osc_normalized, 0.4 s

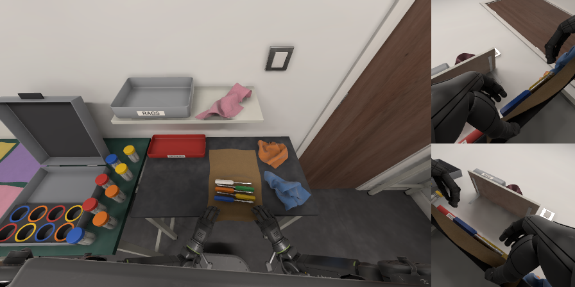R 320 -148 11, 73 47 -50, 42 27 87, 48, tips 13 7 105, 17 69 106, 4 68 105, -11 68 102, -23 69 92. L 308 14 10, 78 -38 -50, -45 22 -86, 46, tips 13 -10 105, 18 -69 105, 3 -70 105, -11 -69 102, -22 -68 93. Base. Camera 127 4 708, 63 4 -78, 6 -100 0

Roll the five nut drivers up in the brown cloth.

[-0.022, -0.012, 0.023, 0.000, 0.000, 0.000, 0.17, 0.000, 0.033, 0.000, 0.000, -0.044, 0.000, 0.000, -0.032, 0.000, 0.000, -0.037, 0.000, 0.000, -0.027, 0.000, -0.018, 0.006, 0.023, 0.000, 0.000, 0.000, 0.10, 0.000, -0.011, 0.000, 0.003, 0.015, -0.002, 0.000, 0.017, 0.000, 0.000, 0.034, 0.000, 0.004, -0.027, -0.002, 0.000, 0.000, 0.000]
